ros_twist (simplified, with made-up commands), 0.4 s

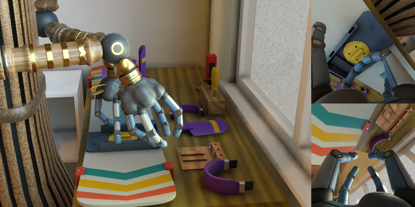R 374 -319 187, 46 -12 -88, 86 -21 47, 51, tips 0 -35 179, 35 0 179, 0 35 179, -35 0 179. L 240 -33 95, 0 0 -100, -100 -1 0, 3, tips 0 12 163, 132 0 168, 0 -11 163, -132 0 168. Base. Camera 264 -1424 743, 7 92 -38, 100 -8 -1

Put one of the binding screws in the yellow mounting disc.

right_twist: {linear: {x: 0.000, y: 0.000, z: 0.000}, angular: {x: 0.00, y: 0.00, z: 0.00}}
right_gripper: {position: 0.051}
right_thumb: {thumb_x: 0.000, thumb_y: 0.000, thumb_z: 0.000}
right_index: {index_x: 0.000, index_y: 0.000, index_z: 0.000}
right_middle: {middle_x: 0.000, middle_y: 0.000, middle_z: 0.000}
right_ring: {ring_x: 0.000, ring_y: 0.000, ring_z: 0.000}
left_twist: {linear: {x: -0.006, y: 0.003, z: -0.024}, angular: {x: 0.00, y: 0.00, z: 0.00}}
left_gripper: {position: 0.000}
left_thumb: {thumb_x: 0.000, thumb_y: 0.000, thumb_z: 0.000}
left_index: {index_x: 0.000, index_y: 0.000, index_z: 0.000}
left_middle: {middle_x: 0.000, middle_y: 0.000, middle_z: 0.000}
left_ring: {ring_x: 0.000, ring_y: 0.000, ring_z: 0.000}
cmd_vel: {linear: {x: 0.000, y: 0.000}, angular: {z: 0.000}}
